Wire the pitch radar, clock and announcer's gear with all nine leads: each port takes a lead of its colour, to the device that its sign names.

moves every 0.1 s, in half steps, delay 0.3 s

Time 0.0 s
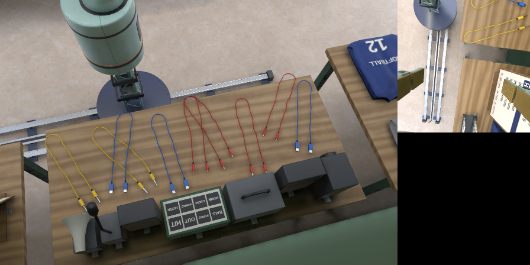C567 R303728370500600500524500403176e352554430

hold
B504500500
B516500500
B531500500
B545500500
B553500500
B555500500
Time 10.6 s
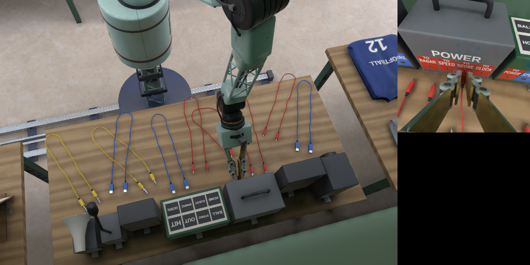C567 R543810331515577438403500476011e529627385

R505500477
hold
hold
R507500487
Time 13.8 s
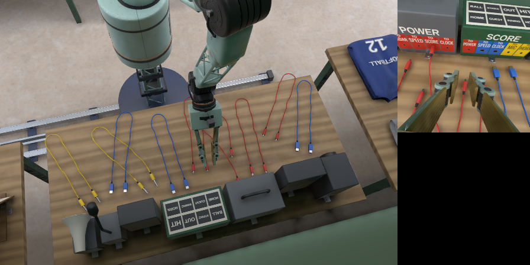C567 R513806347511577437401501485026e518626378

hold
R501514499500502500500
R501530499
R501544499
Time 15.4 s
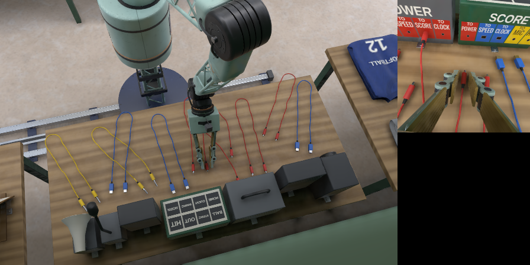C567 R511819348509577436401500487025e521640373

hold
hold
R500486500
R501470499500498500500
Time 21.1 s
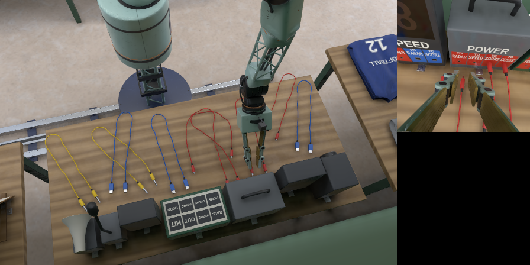C567 R560807344510577436401500485025e547625402

R500536500
R500524500
R500512500
hold
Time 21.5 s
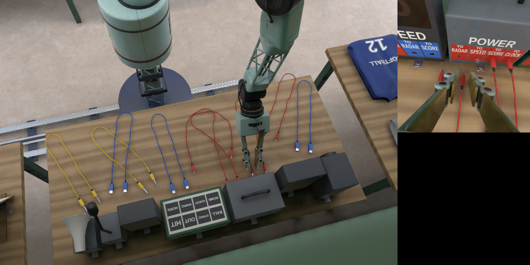C567 R560815344510577437401500484025e549632400

hold
R499500501500500500475
hold
hold
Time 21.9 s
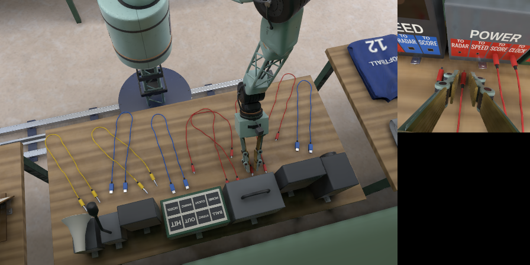C567 R560818344510577436401500484025e550636399

hold
hold
hold
hold
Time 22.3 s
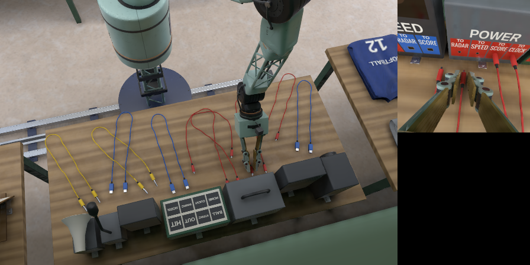C567 R560819344510576436401500484014e550636399

hold
R501488501
R500474503
R493454505500496500500
R483444504500492500500
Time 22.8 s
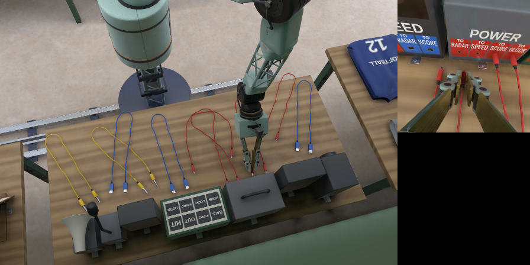C567 R560819344510577436401500484011e550636399

R469460498501490499500
R460486493501490499500
R468510490
R481514491
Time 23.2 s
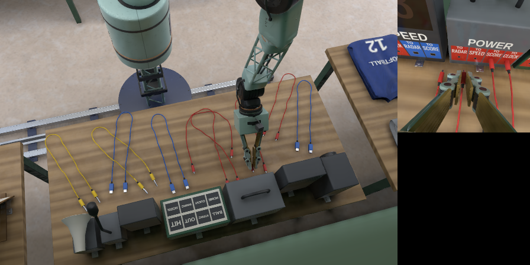C567 R558810345512576437402500481011e547628400

R491510495499500501500
R497504497
hold
hold
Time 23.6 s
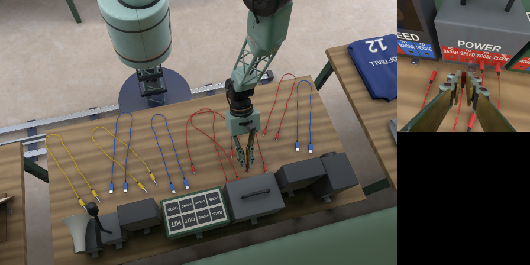C567 R552810344516577438403501476011e540627394

R505500480
R510500463
R510500457
R507498466
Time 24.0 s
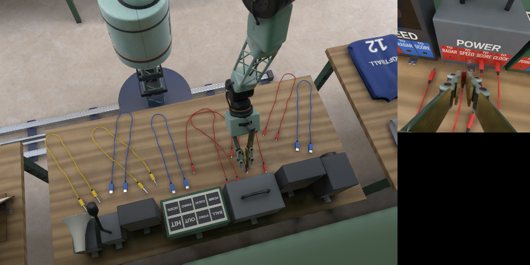C567 R552810343515576437403500476011e541627394

R506498476
R505500483
R505500486
R505500486
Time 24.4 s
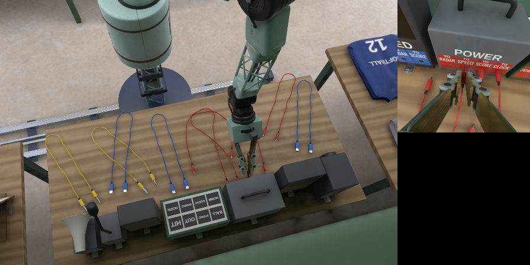C567 R553810336515577438403500477011e538627392

R505500483
R506498479
R507500474
R507500474
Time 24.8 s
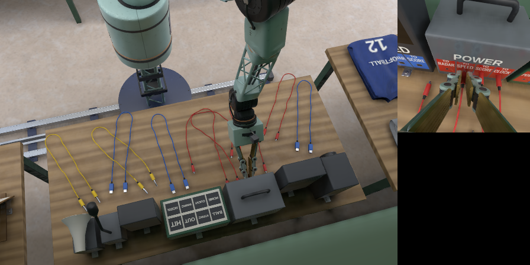C567 R554810333515577438403500477011e537627391

hold
hold
R505500491
R501500501
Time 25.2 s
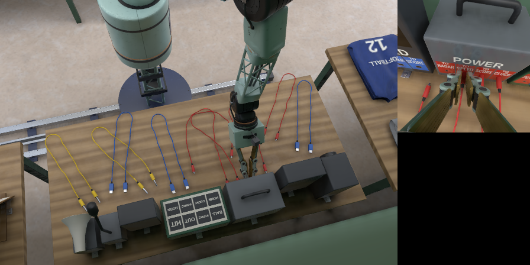C567 R554810332514578440403500476011e536626390

R500500503
hold
hold
R500498500501500501514
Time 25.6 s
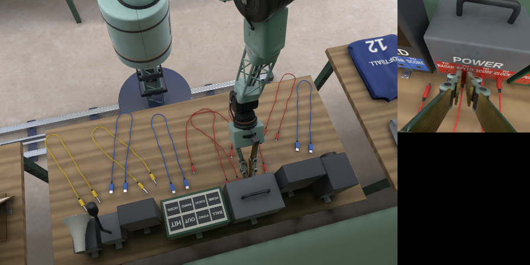C567 R554810332515577438403500476011e536627390

hold
hold
hold
R500502500
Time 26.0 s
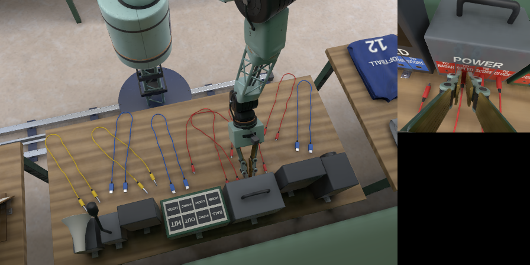C567 R554810332515577438403500476011e537627391

hold
R499494504
R498480514
R507466534500504500500
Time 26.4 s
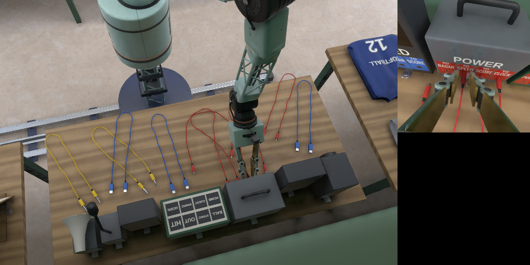C567 R555810332515577438403500476025e537627391

R525462556500512500500
R546468575500520500500
R561482581499526501500
R570496581500530503500
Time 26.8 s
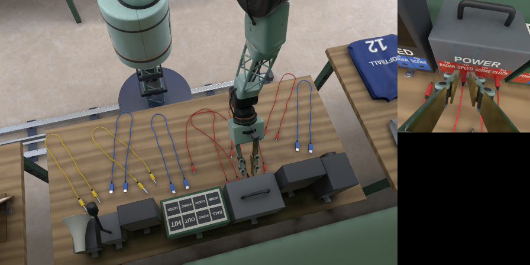C567 R555806335515577437403500477025e538624393

R571500579500532503500
R568500579499534501500
R567500578500534500500
R568502576501532501500
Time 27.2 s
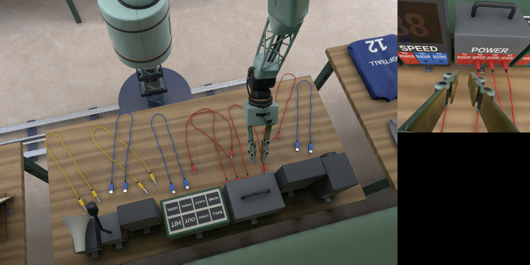C567 R566802351505577436400501493025e553620412

R568502576501530501500
R567508578500528500500
R558516570500524500500
R546522556500516500500
